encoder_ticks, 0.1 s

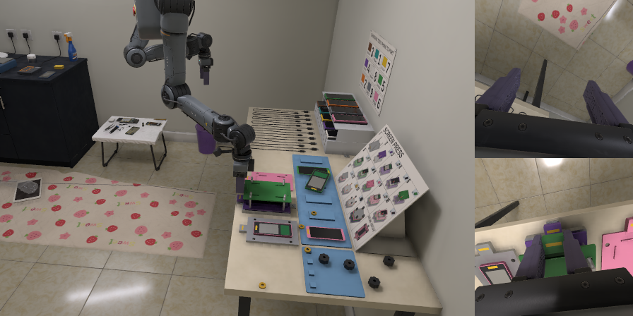R joints -5 -9 62 98 -12 -88 -31, 208 -533 72, 0 0 -100, 34 94 0, 29. L joints -32 -1 9 134 16 -103 -23, 239 311 195, 0 0 -100, 0 100 0, 94. Torso joints 619. Base. Camera -106 -1540 828, 24 82 -52, 96 -27 3
1993,1950,2753,3165,1916,1045,1700,29,1687,2033,2145,3570,2226,881,1783,94,619,0,0,2048

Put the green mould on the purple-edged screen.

1990,1956,2748,3134,1919,1071,1703,22,1686,2033,2146,3570,2226,881,1783,94,619,0,0,2048
